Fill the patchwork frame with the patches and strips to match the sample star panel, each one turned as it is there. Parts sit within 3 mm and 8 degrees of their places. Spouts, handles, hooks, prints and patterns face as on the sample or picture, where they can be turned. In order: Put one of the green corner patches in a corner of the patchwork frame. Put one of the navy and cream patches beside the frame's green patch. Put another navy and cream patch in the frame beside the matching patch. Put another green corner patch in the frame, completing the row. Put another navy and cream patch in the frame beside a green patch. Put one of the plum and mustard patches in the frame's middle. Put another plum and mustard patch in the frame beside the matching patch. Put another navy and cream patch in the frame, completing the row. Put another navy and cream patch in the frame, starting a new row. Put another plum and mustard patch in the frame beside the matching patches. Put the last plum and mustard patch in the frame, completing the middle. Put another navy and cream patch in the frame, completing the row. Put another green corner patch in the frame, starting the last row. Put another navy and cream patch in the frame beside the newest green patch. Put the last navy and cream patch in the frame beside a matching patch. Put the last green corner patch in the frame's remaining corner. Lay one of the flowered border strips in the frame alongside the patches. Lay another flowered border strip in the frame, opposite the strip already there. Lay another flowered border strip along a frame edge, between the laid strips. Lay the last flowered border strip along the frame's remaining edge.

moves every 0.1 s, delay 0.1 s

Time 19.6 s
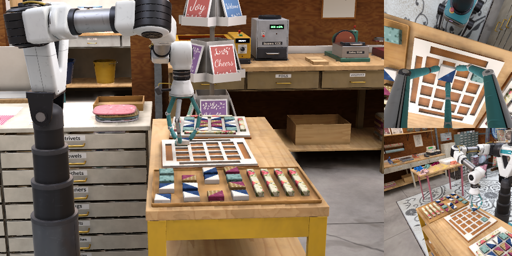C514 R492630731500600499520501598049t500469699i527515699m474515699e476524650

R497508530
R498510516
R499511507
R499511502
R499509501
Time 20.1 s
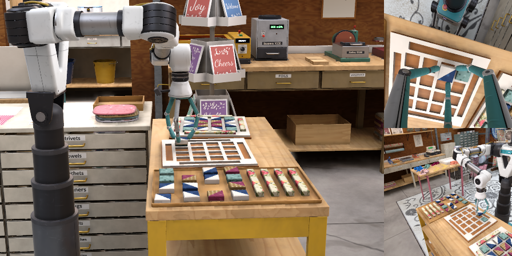C514 R491635741500600500520500598049t500469699i527515699m474515699e477528657

R499507501e500503500
R499505501e500502500
Rm506497499e500501500
hold
hold
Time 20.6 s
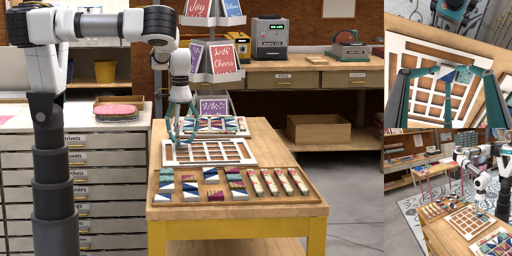C514 R491638741500600500520500598049t500469699i527515699m474515699e477529657

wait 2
R500502501
R500504501
R500505502
R500504502
R499502501
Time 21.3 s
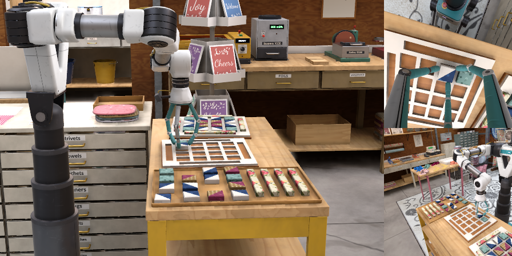C514 R491639741500600500520500598049t500469699i527515699m474515699e477530658

R499501500
hold
hold
hold
R499501501t500504499i494497498m504497499
R499502501t500501500i498499500m501499500
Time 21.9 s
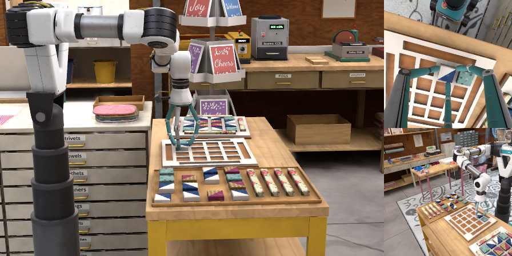C514 R491640741500600500520500598049t500469699i527515699m474515699e477531658

Rt500499500i501500500m500501500
Rt500499500i501500500m499501500
Rt500498500i502501500m498501500
R500497501
R500491501
